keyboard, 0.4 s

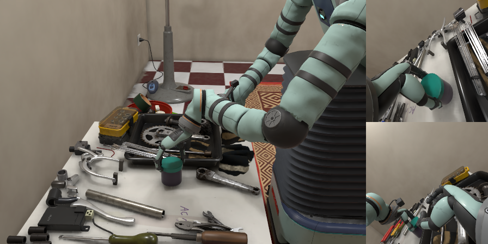R 54 473 973, -25 0 -97, -97 0 25, 12, tips 14 22 90, 15 57 91, 6 36 62. L -36 552 794, 0 100 0, 88 0 47, 62, tips 12 -3 105, 17 -79 107, 4 -76 106. Camera 969, 0 46 89, 100 0 0

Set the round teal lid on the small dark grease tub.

L> d1 r4 k1 q2 j2 x16
